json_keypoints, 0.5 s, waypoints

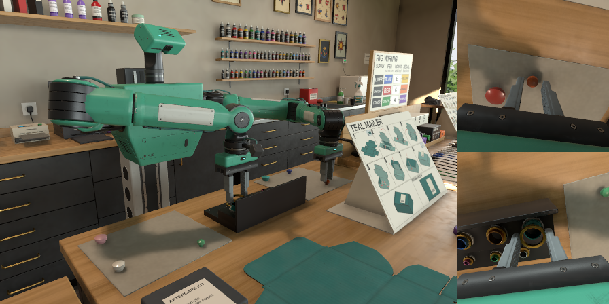R 591 -43 942, -1 0 -100, 2 -100 0, 41. L 580 394 892, 0 0 -100, 2 -100 0, 29. Base. Camera 1181 -541 1250, -76 61 -24, 63 78 -2
{"right": {"points": [591.8, -42.8, 1061.9, 590.5, -12.5, 941.9, 591.6, -73.2, 941.9]}, "left": {"points": [579.7, 394.7, 1012.5, 580.1, 369.6, 892.5, 579.2, 419.0, 892.4]}, "base": [0.0, 0.0, 0.000]}

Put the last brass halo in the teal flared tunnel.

{"right": {"points": [591.3, -43.3, 1045.9, 590.5, -17.4, 926.0, 591.5, -68.3, 925.8]}, "left": {"points": [579.7, 395.1, 1002.5, 580.1, 369.6, 882.6, 579.1, 419.0, 882.3]}, "base": [-0.3, 0.2, 0.001]}
